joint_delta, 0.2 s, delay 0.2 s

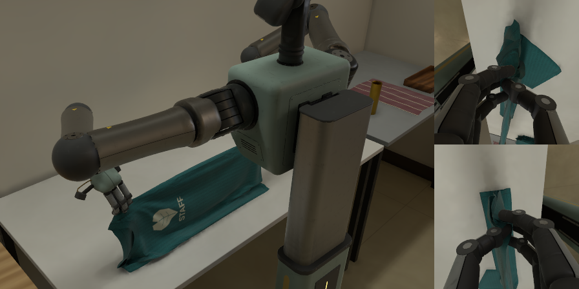R joints 107 42 -120 131 -70 9 -9, 340 -200 213, -20 -2 -98, -98 -6 20, 0, tips 0 -3 142, 23 -2 142, 0 15 148, -23 3 144. L joints 54 93 -64 123 -81 15 -55, 299 400 216, -18 -28 -94, 98 6 -20, 0, tips 0 2 141, 23 2 142, 0 -14 148, -23 -2 144. Torso joints 843. Base. Camera -691 890 1064, 65 -56 -51, -64 -76 2

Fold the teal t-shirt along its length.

R463473486419513498446500t500516490i500499499m500482493r500494497 L582423403433474456498500t500486491i500500500m500518493r500504498 T501 B500500500
